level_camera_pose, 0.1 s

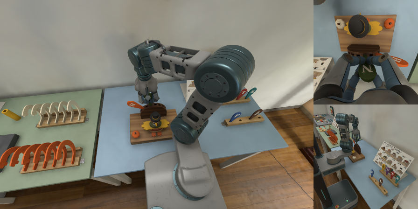R -39 526 415, 7 100 3, -80 4 60, 11, tips 0 -15 157, 15 0 156, 0 16 157, -16 0 156. Base. Head -7 54. Camera 742, 0 81 59, 100 0 0
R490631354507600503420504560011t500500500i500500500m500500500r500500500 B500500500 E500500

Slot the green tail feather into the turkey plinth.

R490632354507600503420504560000i499500500m500499500r501500500
